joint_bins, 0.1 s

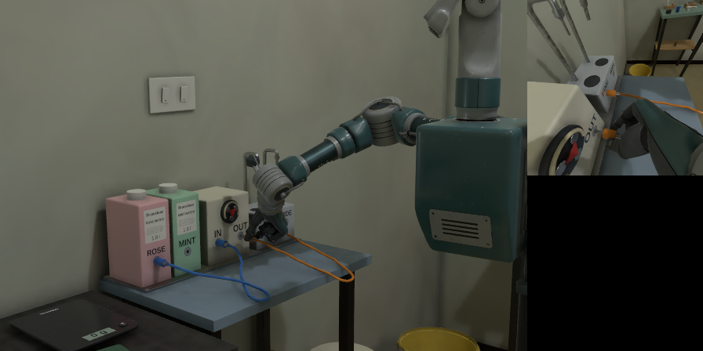R joints 97 25 -116 92 -122 86 10, 649 -126 66, 66 10 -74, -14 -96 -26, 4, tips 13 34 125, 15 61 126, 6 45 63, -10 43 56, -22 42 50. Torso joints 606. Base. Camera -349 1140 511, 60 -78 -18, -80 -60 -1

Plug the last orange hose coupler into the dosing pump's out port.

127 128 128 128 123 127 134 0 129 130 127 129 126 127 128 128 128 128 128 128 128 128 128 128 128 128 128
